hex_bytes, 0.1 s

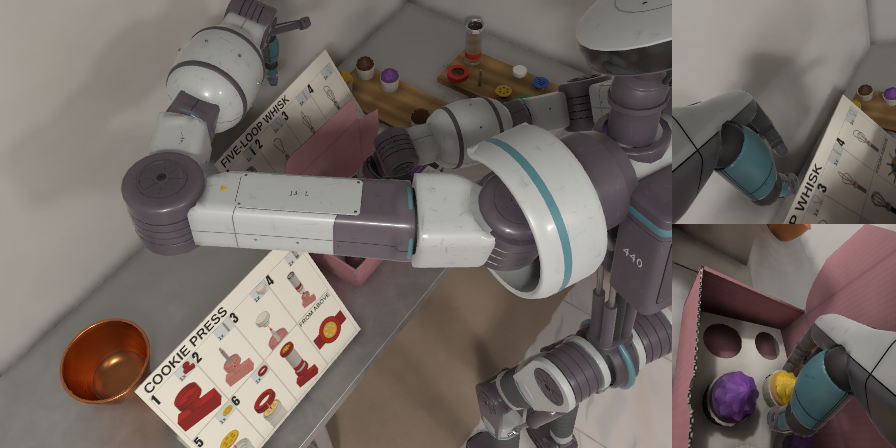R -103 1314 957, -6 98 21, -97 -1 -26, 32, tips 21 21 153, 22 93 154, 8 54 88. L -248 997 1136, 0 100 -1, 29 -1 -96, 14, tips 22 -33 153, 23 -82 154, 9 -54 93. Base. Camera 2159, -8 81 58, 99 10 0

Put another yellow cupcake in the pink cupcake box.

800800800800800800A9E7FD7F280080080080080080081A800800800800800800E06800800800800800800800800800800800800
